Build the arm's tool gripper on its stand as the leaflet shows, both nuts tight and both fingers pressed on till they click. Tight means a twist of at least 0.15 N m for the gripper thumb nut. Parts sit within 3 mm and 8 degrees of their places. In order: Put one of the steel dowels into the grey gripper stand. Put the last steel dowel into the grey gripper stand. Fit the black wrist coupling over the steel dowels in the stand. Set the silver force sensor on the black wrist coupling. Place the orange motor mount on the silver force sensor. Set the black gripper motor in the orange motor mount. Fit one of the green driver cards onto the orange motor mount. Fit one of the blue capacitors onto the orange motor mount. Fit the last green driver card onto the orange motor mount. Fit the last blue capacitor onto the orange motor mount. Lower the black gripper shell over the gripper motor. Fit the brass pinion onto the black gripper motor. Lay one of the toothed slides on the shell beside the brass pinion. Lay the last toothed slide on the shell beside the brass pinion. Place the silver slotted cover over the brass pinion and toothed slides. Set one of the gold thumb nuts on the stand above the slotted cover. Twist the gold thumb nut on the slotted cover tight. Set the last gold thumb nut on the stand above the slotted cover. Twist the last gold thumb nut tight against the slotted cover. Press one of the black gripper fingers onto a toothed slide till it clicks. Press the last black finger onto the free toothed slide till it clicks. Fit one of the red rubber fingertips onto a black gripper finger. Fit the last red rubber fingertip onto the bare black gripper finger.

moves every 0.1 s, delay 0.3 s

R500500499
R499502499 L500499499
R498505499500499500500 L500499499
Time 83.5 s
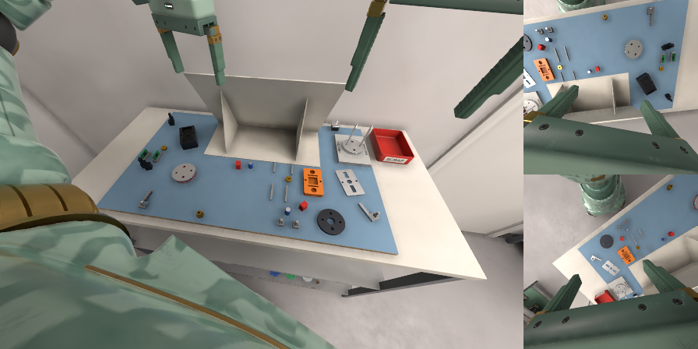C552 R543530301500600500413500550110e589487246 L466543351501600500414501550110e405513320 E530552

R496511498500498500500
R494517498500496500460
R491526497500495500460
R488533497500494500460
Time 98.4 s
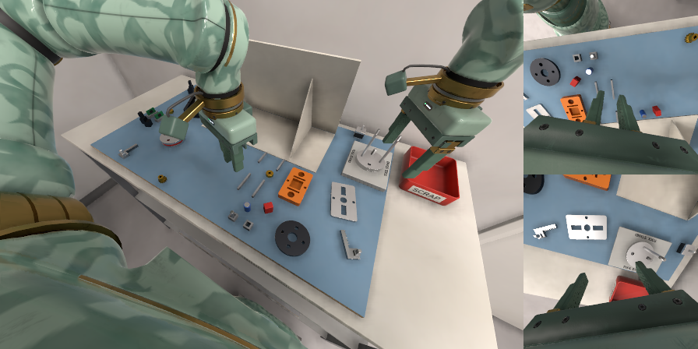C552 R569569312500600502501498600090e603508247 L486570311501600499437501578024e414517326 E530552

R496511500
R499508499
hold
hold
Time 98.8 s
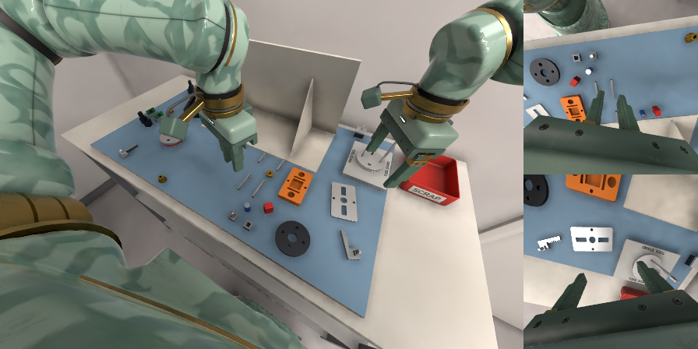C552 R563574311499600500501500600090e602511250 L486570311501600500437501578024e415516326 E530552

R500499500
hold
R500495499 L499495499
R499486499501500499500e497489497 L499487499e498488496
R499477498e494480495 L499478499e497478494
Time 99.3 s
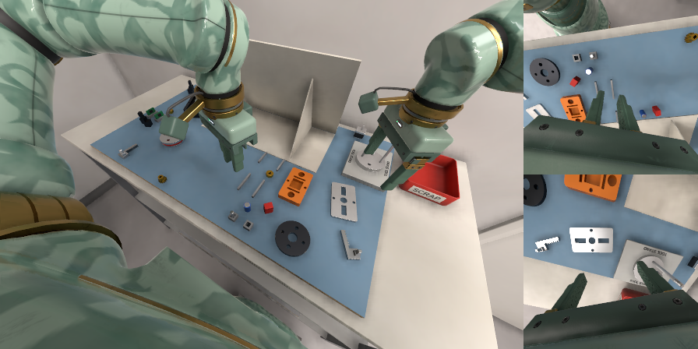C552 R563575311499600500501500600090e603512250 L486570311501600500437501578024e415516326 E530552

R499471498e492474494 L499473498e498473493
R500473498e492475495 L499474498501500500500e498474493
R500480500e493479496 L500479500e498477495
R500481501e493479497 L501480501500500500500e499479495
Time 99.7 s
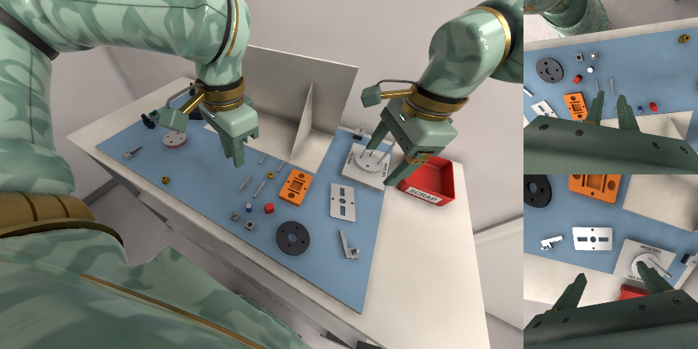C552 R564573313500600501501499600090e603512251 L487568312501600500437501578024e415516326 E530552

R500480501e493479497 L501480500e499478495
R500484500e493482498 L500484499e500480496
R500494500499500500500e496490498 L500492500500500500500e500489498
L500499501e500496499
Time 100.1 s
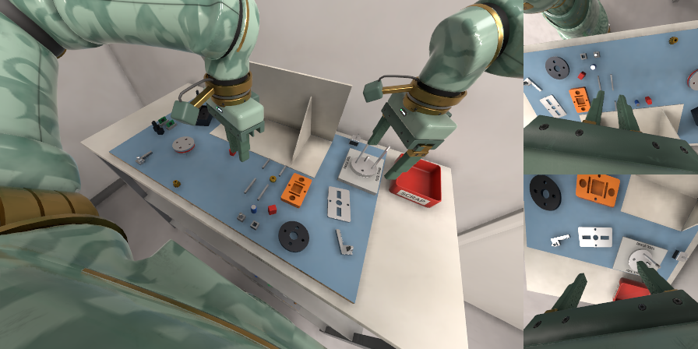C552 R566573317500600501501499600090e602512253 L489568316501600500437501578024e417516327 E530552

hold
hold
L500498499500500500500
R500497498 L500498499500501500500
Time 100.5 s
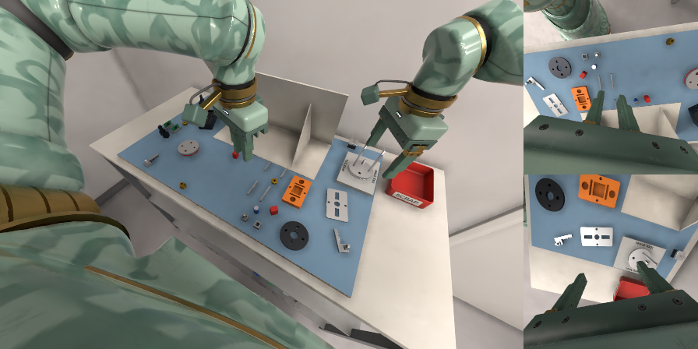C552 R567576319500600500501500600090e601512254 L490571318501600500437501578024e418515328 E530552

R500486499 L501497498498506502500
R500472500 L502495496497513504500
R500463500 L504491494496525508500
R500464499 L506487492495536513500
